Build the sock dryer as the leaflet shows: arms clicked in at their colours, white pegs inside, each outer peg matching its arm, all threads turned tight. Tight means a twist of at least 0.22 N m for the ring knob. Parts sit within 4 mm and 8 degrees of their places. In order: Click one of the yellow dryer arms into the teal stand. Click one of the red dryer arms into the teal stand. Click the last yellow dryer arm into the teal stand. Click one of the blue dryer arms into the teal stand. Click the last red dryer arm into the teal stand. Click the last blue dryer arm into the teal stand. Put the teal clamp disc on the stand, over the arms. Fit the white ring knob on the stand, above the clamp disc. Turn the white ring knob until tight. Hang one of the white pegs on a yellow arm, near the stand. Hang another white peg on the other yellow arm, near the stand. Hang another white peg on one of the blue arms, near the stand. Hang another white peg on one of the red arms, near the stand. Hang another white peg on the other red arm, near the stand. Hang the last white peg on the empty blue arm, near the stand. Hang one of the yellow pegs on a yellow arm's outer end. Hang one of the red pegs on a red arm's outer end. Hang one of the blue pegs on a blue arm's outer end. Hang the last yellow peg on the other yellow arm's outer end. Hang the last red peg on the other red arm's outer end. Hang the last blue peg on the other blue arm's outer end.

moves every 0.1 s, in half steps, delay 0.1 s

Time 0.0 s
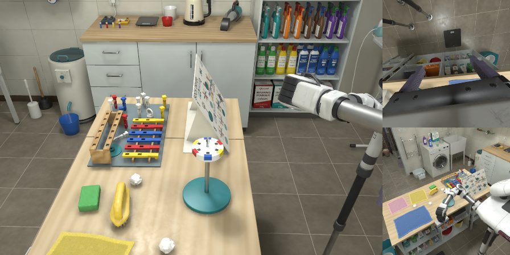C535 R615655377501600500507500400110e574612455

hold
B503499506
B512497520
B523496537
B530495549
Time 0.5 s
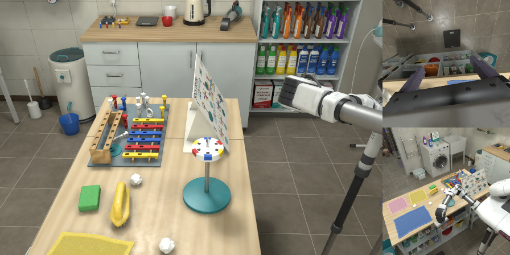C535 R616654373500600500510500401110e572612452

B531495551
B525495542
B515497525
B507499512
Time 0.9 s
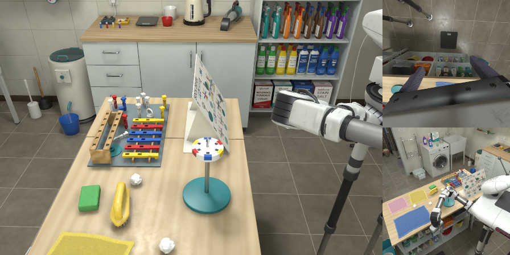C535 R618655361501600500524500403110e564612433

B509501516
B519502532
B529504548
B535504556
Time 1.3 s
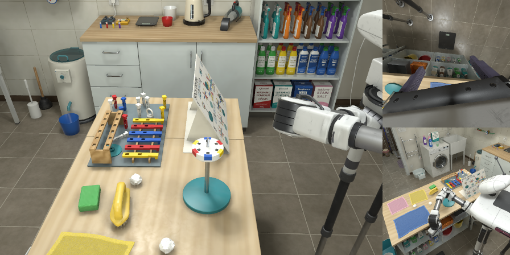C535 R622654354500600500531500405110e562612423

B536504557
B532504551
B523503539
B512501521
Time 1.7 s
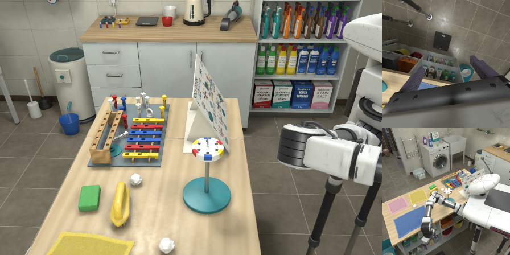C535 R628655337501600501546500411110e559612395

hold
hold
hold
hold
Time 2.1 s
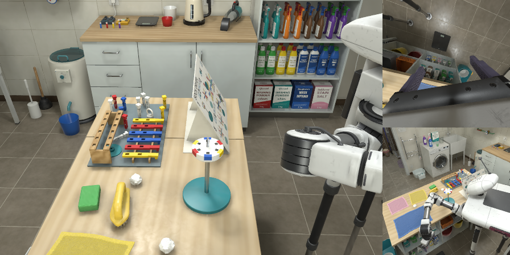C535 R630654335500600500548500412110e559612389

hold
hold
R498500500500500500460
R488500501500504500460
